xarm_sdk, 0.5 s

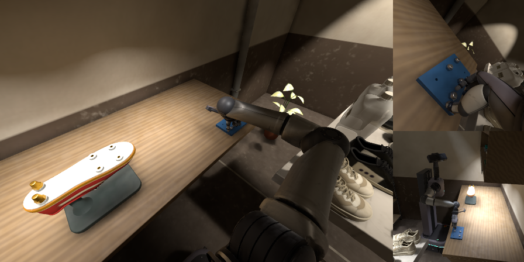R 434 -491 26, 0 0 -100, 13 -99 0, 17, tips 12 18 104, 13 60 105, 5 37 62, -8 34 55. Base. Head -36 44. Camera 116 -50 509, 58 -42 -70, -59 -81 0
arm.set_servo_cartesian([434.4, -490.9, 26.1, -179.9, 0.0, 7.7])
arm.set_gripper_position(184)
arm.move_thumb(12.4, 18.2, 104.2)
arm.move_index(13.0, 59.9, 105.0)
arm.move_middle(5.4, 36.7, 62.1)
arm.move_ring(-8.2, 34.0, 55.0)
base.move(0.0, 0.0, 0.0)
head.move(-36.1, 44.4)

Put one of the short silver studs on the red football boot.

arm.set_servo_cartesian([434.0, -491.1, 24.4, -180.0, -0.1, 6.9])
arm.set_gripper_position(89)
arm.move_thumb(12.5, 24.6, 104.2)
arm.move_index(12.2, 53.7, 105.2)
arm.move_middle(5.3, 37.1, 61.5)
arm.move_ring(-8.2, 33.8, 54.2)
head.move(-36.0, 44.4)
